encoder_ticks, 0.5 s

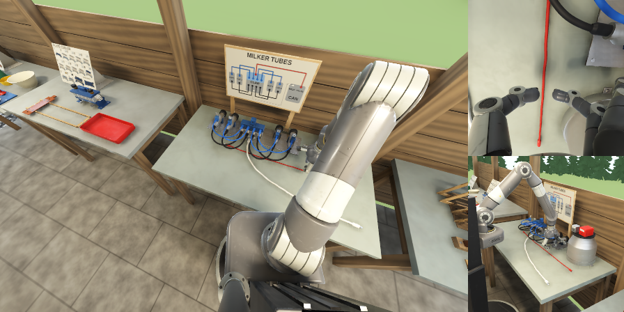R joints 27 38 -5 114 4 28 -30, 499 -252 68, 7 -1 -100, 95 -31 7, 22, tips 0 -23 158, 30 124 157, 0 21 160, -30 125 157. Torso joints 825. Base. Head 2 56. Camera 12 159 863, 56 2 -83, 3 -100 0
2350,2479,1991,3348,2095,2372,1711,22,0,-23,158,30,124,157,0,21,160,-30,125,157,825,0,0,2048,2071,2686

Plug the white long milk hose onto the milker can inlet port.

2345,2507,1983,3348,2109,2336,1736,22,0,-24,158,30,124,157,0,21,161,-30,124,157,826,0,0,2048,2071,2685
